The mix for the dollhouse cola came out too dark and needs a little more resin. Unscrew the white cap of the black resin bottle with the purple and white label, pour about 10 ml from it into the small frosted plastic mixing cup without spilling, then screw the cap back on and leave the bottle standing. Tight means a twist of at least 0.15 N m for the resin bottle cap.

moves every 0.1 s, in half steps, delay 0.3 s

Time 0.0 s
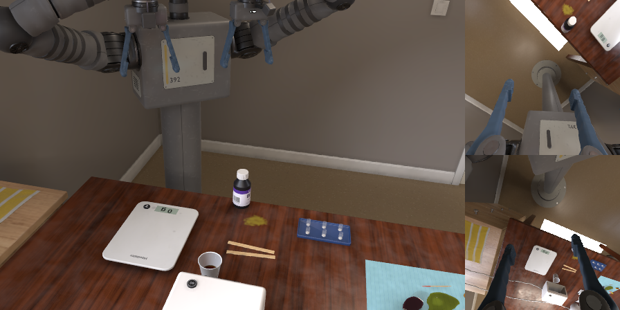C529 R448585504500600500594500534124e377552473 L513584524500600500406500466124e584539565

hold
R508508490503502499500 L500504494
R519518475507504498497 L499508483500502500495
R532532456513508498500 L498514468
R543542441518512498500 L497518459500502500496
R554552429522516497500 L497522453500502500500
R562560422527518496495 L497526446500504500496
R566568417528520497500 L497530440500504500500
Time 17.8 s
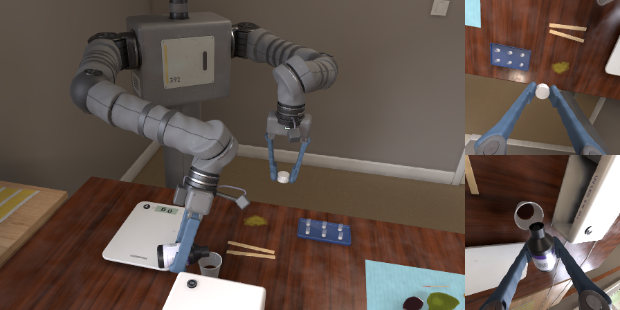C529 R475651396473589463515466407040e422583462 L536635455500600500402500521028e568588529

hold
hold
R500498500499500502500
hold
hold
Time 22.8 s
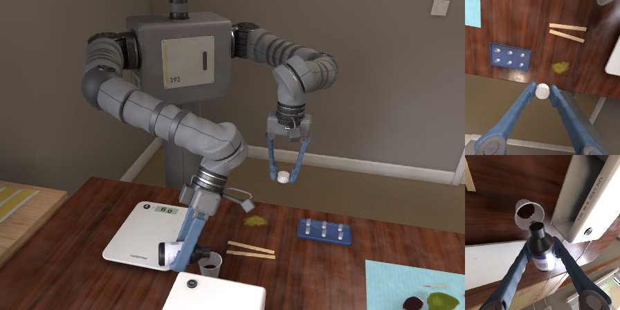C529 R475651396464585462518466408040e428581464 L536635455500600500402500521028e568588529

hold
hold
hold
hold
hold
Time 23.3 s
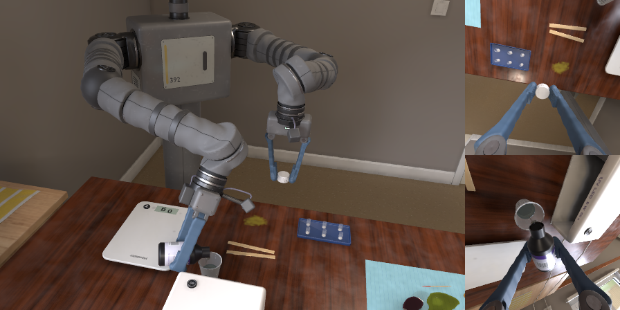C529 R475651396464585462518466408040e428581464 L536635455500600500402500521028e568588529

hold
hold
R500500500499500502500
R500498500499500504500
hold
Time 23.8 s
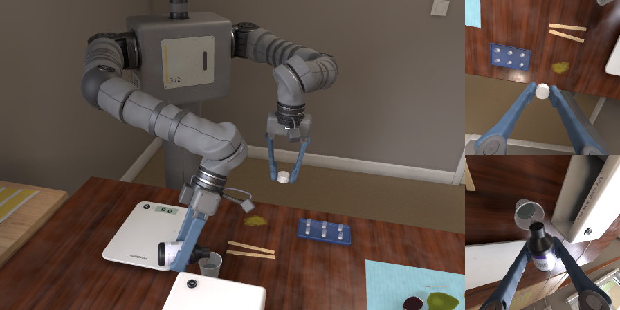C529 R475651396464585462518466408040e428581464 L536635455500600500402500521028e568588529

hold
hold
hold
hold
hold
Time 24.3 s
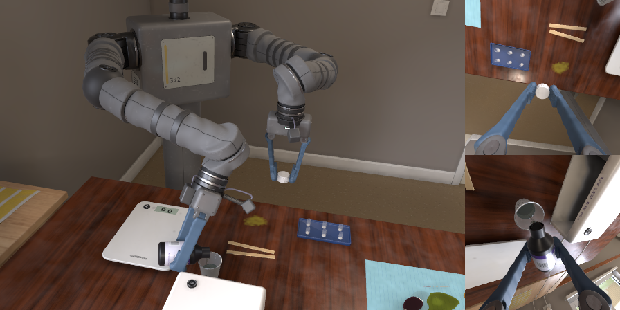C529 R475650396463585462519466408040e429581464 L536635455500600500402500521028e568588529

hold
hold
hold
hold
hold
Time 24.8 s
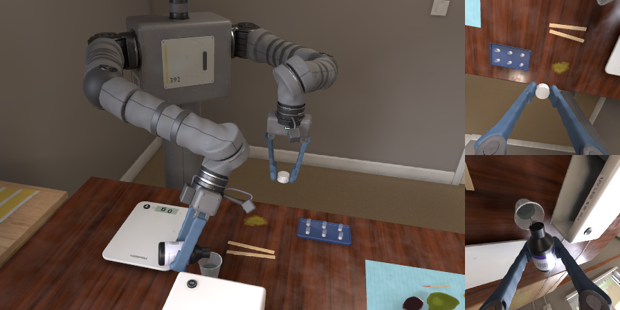C529 R475650396463585462519466408040e429581464 L536635455500600500402500521028e568588529

hold
hold
hold
hold
hold
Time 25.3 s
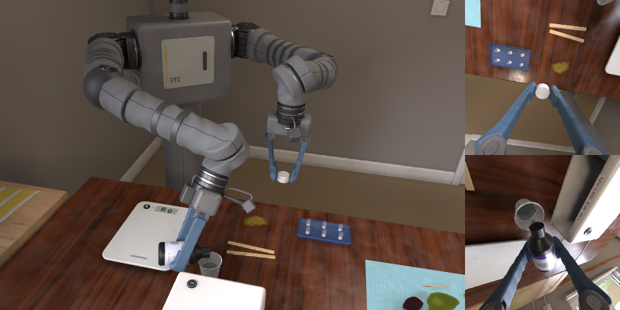C529 R475650396463585462519466408040e429581464 L536635455500600500402500521028e568588529

hold
hold
hold
hold
R500502500501500496500
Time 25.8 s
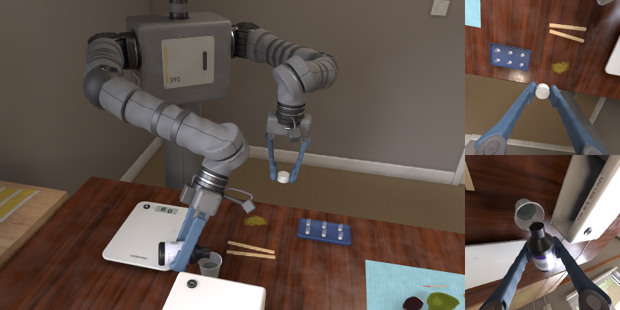C529 R475650396463585462519466408040e429581464 L536635455500600500402500521028e568588529

R500506500503500486500
R502508501505500474500
R500510500505500466500
R500508500507500462500
R500506500507500460500
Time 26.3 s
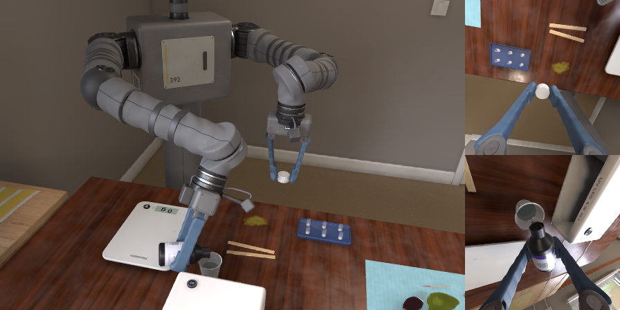C529 R475651396469587462516466407040e425582463 L536635455500600500402500521028e568588529

R500500500507500460500
R502498501506500458500
R504494501505500460500
R502496501505500472500
R502496501503500486500
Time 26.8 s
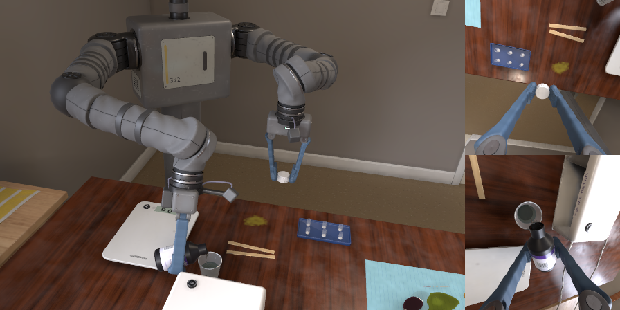C529 R475652396495594467507467406040e407586461 L536635455500600500402500521028e568588529

R502500501
hold
hold
hold
hold
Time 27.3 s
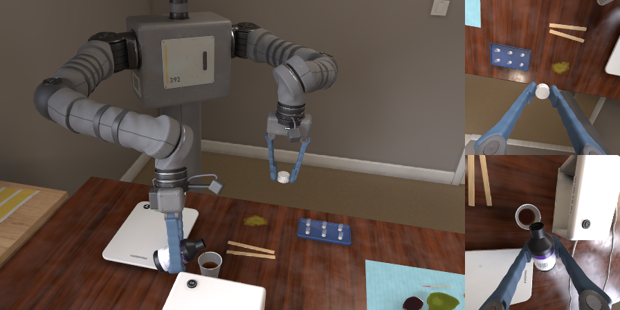C529 R476652396507595469503469405040e401589461 L536635455500600500402500521028e568588529

hold
hold
hold
hold
R497486514501500492500
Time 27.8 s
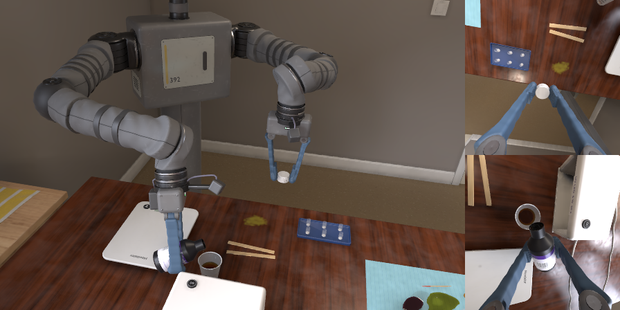C529 R476652396507595469503469405040e401589461 L536635455500600500402500521028e568588529

R497474528503500484500
R503470547509498473500
R517474561515494469500
R529482569520492465500
R536488574521490463500
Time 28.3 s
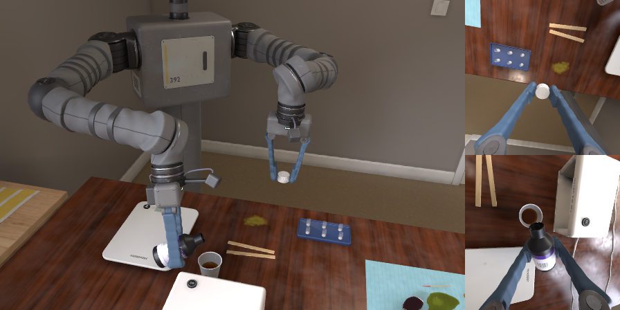C529 R476648400514594470500470405040e394589462 L536635455500600500402500521028e568588529

R540492575521488463500
R544494576521486463500
R546494577523486463500
R544496576523484463500
R544498574520482465500
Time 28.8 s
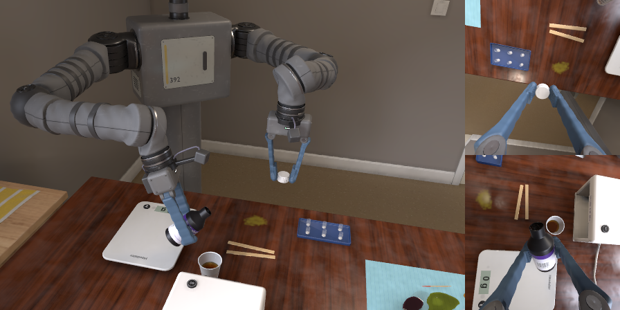C529 R483646416540590486502484401040e384596465 L536635455500600500402500521028e568588529

R544500574519482464500
R544500574517482463500
R544502574517482463500
R545502572517480463500
R545504572517478463500
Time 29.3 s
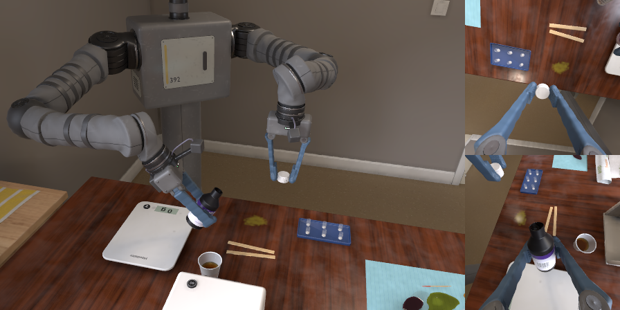C529 R493645432563577505512497401040e379606468 L536635455500600500402500521028e568588529

R547504573515478463500
R546506575513478462500 L498498499
R546510575510478463500 L492486504
R546512575510476465500 L483474507
R544516574509476467500 L468468514
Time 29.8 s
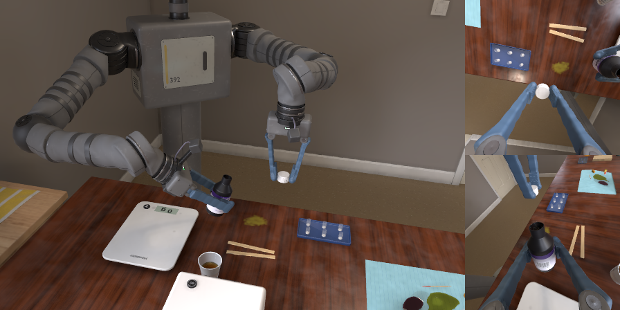C529 R503646448579556524527503404040e378619472 L536635455500600500402500521028e568588529

R544520570508478471500 L455468521
R539528564505480480500 L440474526
R534532556501482490500 L432480532
R523534539501486498500 L427492534
R513530523500492500500 L427502534
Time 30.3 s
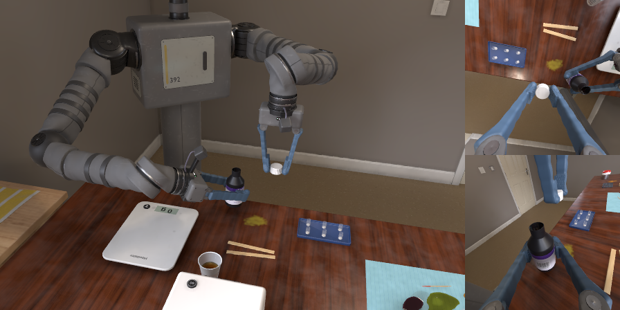C529 R512650463584535541543500410040e384632477 L529629458500600500402501521028e568585529

R507520511 L433518530
L445530526
L463542517
L477544511
L488542504
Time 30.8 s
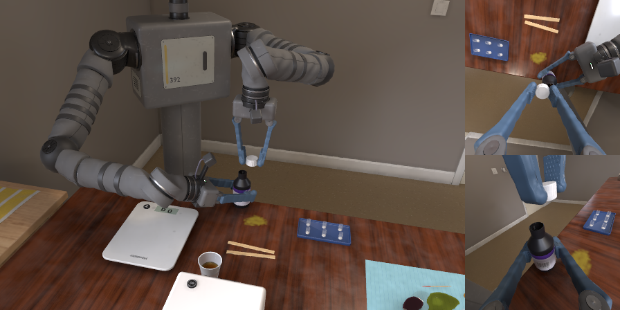C529 R516655469582534546549500413040e388635478 L514631465501600500402501521028e565588527

L495536503
L497528501
L500520500
L500512500
hold
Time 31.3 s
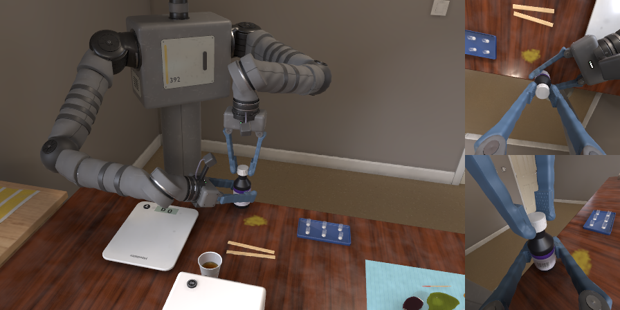C529 R516655469582534546549500413040e388635478 L511639466500600500402500521028e564594527

hold
hold
R500500500500498500500 L500504500500516500500e500506500
R500500500500496500500 L500504500500534500500
R500500500500494500500 L500504500500558500500
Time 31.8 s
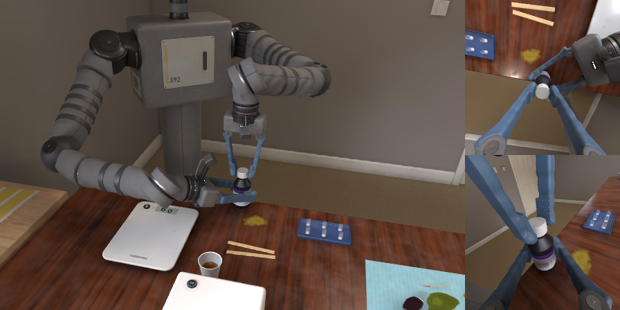C529 R516655469582534546549500413040e388635478 L511640466500600500402500521028e564595527

R499500502500492500500 L500504500500580500500
R499500502501490498500 L500504500500604500500
R499500502501490498500 L500504500500622500500
R499500502500488500500 L500504500500632500500
R499500502500488500500 L500506500500638500500
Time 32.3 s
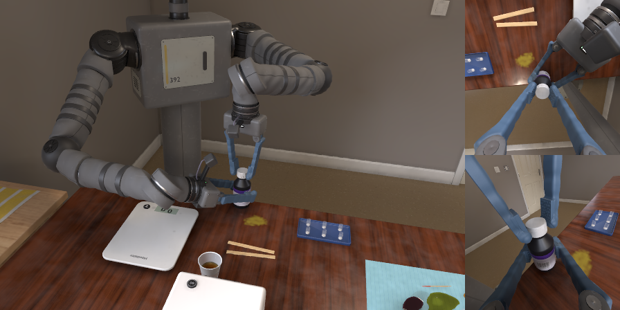C529 R515655469580534549553500415040e390634477 L511640466500600500421500561028e565592527

R499500502500488500500 L501506498500640500500
R499500502501488498500 L501504498500640500500e502470501
R499500502500486500500 L503506499500638500500e501474503
R499500502500486500500 L503506499498638499500e501474503
R499500502500488500500 L503506499498640499500e501472503
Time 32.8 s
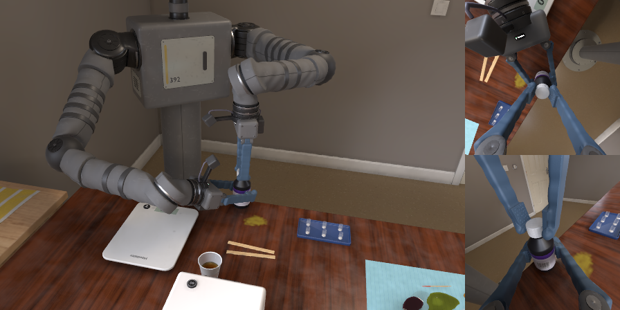C529 R515655469575534556560500420040e394633475 L511640466500600500509500600028e566584528

R499500504500488500500 L500506500498640499500e499472502
R499500504500488500500 L500506500500640500500e499472502
R499500504500486500500 L500506500500638500500e499474502
R499500502500486500500 L501506498500638500500e497476501
R499500502500488500500 L501506498498640499500e499476502
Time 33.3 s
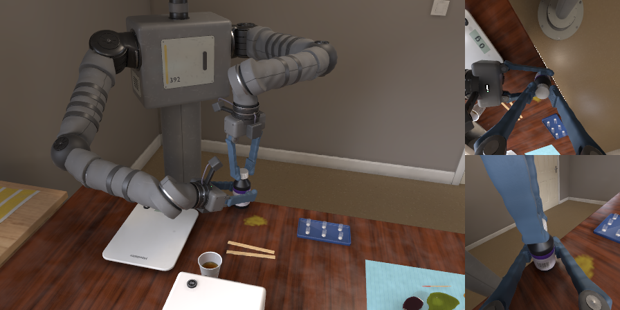C529 R515655470570534563567500426040e398630473 L511641466500600500590500543028e566578528

R501500503500488500500 L503506499500640500500e499478502
R501500503500488500500 L500506500500640500500
R501500503500488500500 L500506500500640500500
R499500502500488500500 L500506500500640500500
R499500504500486500500 L500506500500640500500
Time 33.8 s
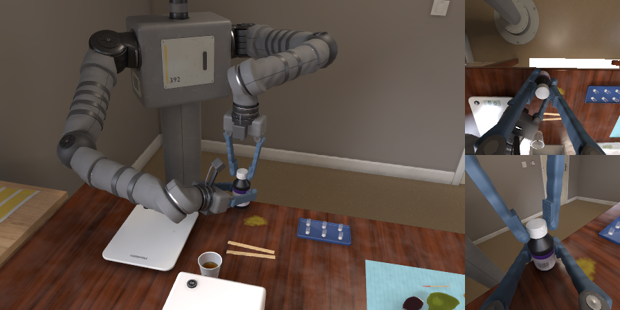C529 R514655470564534569574500432040e404628471 L511641466500600500584500445028e566572529

R499500502500486500500 L500506500500640500500
R499500502500486500500 L500506500500638500500
R499500502500488500500 L500506500500638500500
R500500500500492500500 L500506500500640500500
R502500501500494500500 L500506500500636500500
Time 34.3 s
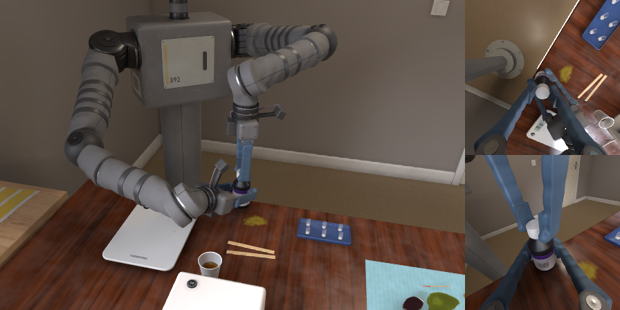C529 R514655470557534575580500440040e409625470 L511641466500600500496500400028e565567529

L500506500500620500500e498494499
L500506500500600500500e498498499
L500504500500578500500
L500504500500562500500
L500504500500550500500
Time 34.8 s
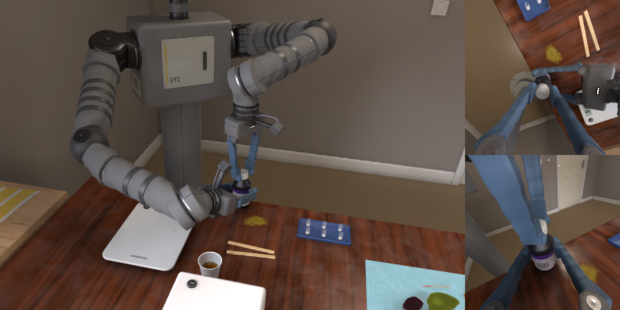C529 R514655471553534577582500443040e412624470 L511641466500600500417500444028e564564529

L500504500500540500500
L500504500500528500500
hold
hold
hold
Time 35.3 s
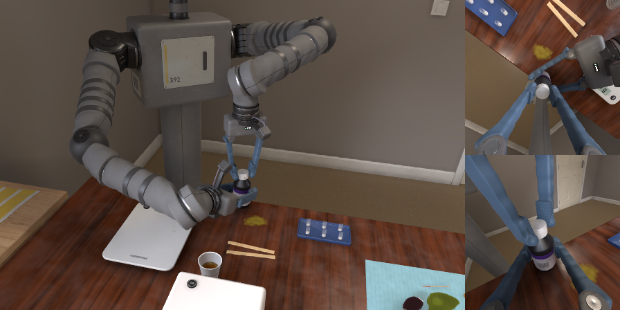C529 R514655471554534577582500443040e412624470 L511641466500600500403500476028e564563529

hold
L500500500500500500500
hold
hold
hold
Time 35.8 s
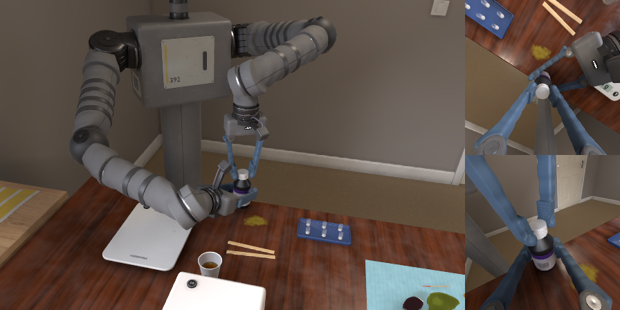C529 R514655471554534577582500443040e412624470 L511641466500600500402500479028e563563529

hold
R499500502500498500532 L500500500500502500520
hold
hold
R500500500 L500500500500500500500
